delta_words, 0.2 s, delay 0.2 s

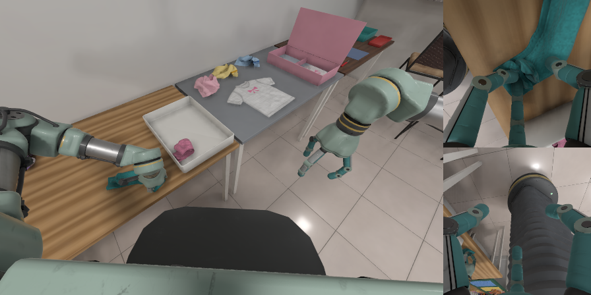R 275 425 263, -15 98 -10, 1 -10 -100, 89, tips 0 -53 147, 46 26 146, -46 26 147. L -274 623 309, -26 95 18, -78 -31 54, 30, tips 0 53 146, 7 -3 145, -7 -4 145. Base. Head 3 52. Camera 1425, 0 79 62, 100 0 0

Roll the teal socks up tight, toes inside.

R right 0 tipaway 0 open 1t500500500i500501500m500501500 L left 1 up 10 tipnear 1 tipright 2 open 5t500500500i503497502m498499501 B500500500
